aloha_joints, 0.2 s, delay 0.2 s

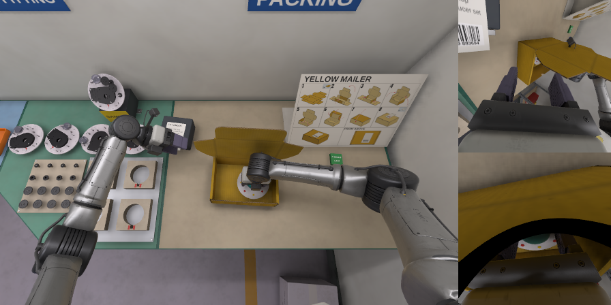R joints 37 33 -81 97 44 -75 80, 388 -141 32, 0 0 -100, -24 -97 0, 67. L joints 34 23 -38 76 86 -82 11, 525 99 169, -19 -75 -64, -15 -62 77, 58. Torso joints 510. Base. Head -11 69. Camera 215 -11 833, 36 -7 -93, -20 -98 0
[0.594, 0.393, -0.661, 1.320, 1.495, -1.429, 0.185, 0.62, 0.650, 0.584, -1.409, 1.693, 0.765, -1.316, 1.392, 0.71, 0.510, 0.000, 0.000, 0.000, -0.199, 1.198]

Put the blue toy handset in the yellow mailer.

[0.594, 0.393, -0.661, 1.321, 1.495, -1.428, 0.187, 0.62, 0.711, 0.662, -1.378, 1.882, 0.830, -1.437, 1.461, 0.71, 0.510, 0.000, 0.000, 0.000, -0.202, 1.197]
